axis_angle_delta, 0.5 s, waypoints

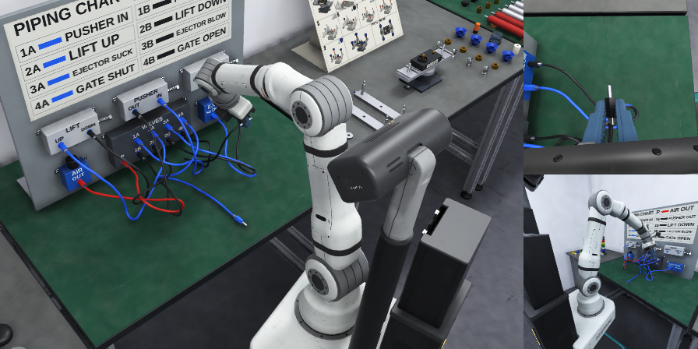R 485 -246 200, -8 -48 -87, -99 16 0, 12. Base. Camera -219 809 1222, 37 -62 -69, -83 -55 4

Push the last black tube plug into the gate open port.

position: 4.9 -1.5 2.7; rotation: 0.00 -0.01 1.00 37.7; gripper: 0.0
base: 0.0 0.0 0.0
